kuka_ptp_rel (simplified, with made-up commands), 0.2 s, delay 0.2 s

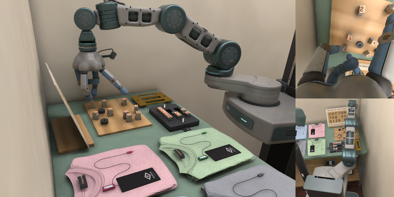R joints 38 -43 53 45 1 82 -68, 709 -66 66, 0 0 -100, 32 95 0, 21, tips 0 -20 157, 126 0 136, 0 20 158, 23 0 98. Torso joints 542. Base. Camera 650 702 353, -18 -91 -37, -98 19 2

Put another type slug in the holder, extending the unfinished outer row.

PTP_REL {A1 -1.67, A2 2.01, A3 -0.42, A4 0.81, A5 0.39, A6 -0.21, A7 19.01}
GRIP(20.6)
